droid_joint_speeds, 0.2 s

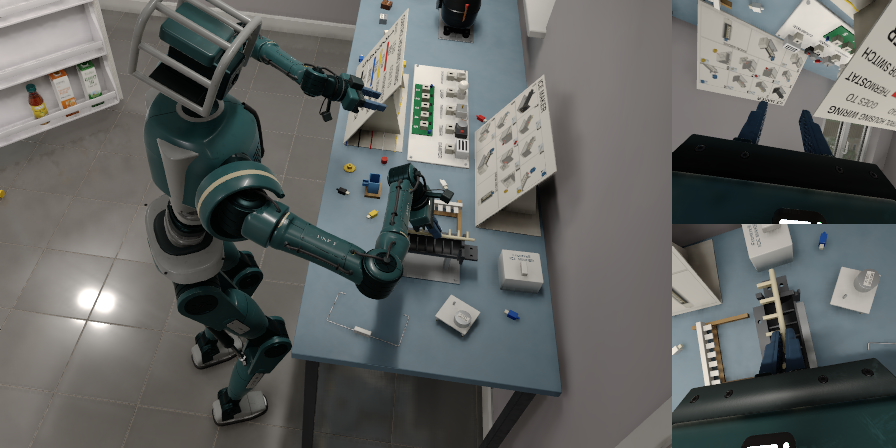R joints 73 46 -82 103 45 -87 -92, 548 -253 148, 46 -27 -84, -50 -86 0, 6. L joints 69 50 -76 124 17 -68 72, 552 145 268, 90 -15 -41, 16 99 0, 44. Torso joints 425. Base. Camera -149 -1064 1371, 29 58 -76, 92 -38 6

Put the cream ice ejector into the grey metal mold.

[0.00, 0.00, 0.00, 0.00, 0.00, 0.00, 0.00, 1.00, 0.00, 0.00, 0.00, 0.00, 0.00, 0.00, 0.00, 0.60, 0.000, 0.000, 0.000, 0.00]
